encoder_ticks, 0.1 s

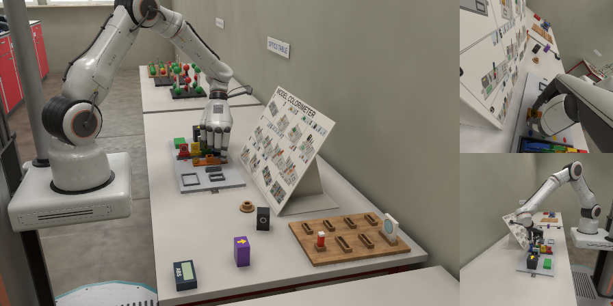R joints -37 36 95 -51 96 122, 505 210 40, -1 0 -100, -26 -96 0, 9, tips 20 44 177, 22 87 179, 10 62 98, -14 58 88, -31 58 79. Torso joints 471. Base. Camera 245 -1022 592, 21 89 -40, 97 -23 -1
1631,2460,3130,1466,3145,3440,9,20,44,177,22,87,179,10,62,98,-14,58,88,-31,58,79,471,0,0,2048

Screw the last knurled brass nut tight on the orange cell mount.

1632,2460,3129,1467,3144,3440,14,21,40,176,22,91,178,10,62,98,-14,58,88,-31,58,79,471,0,0,2048
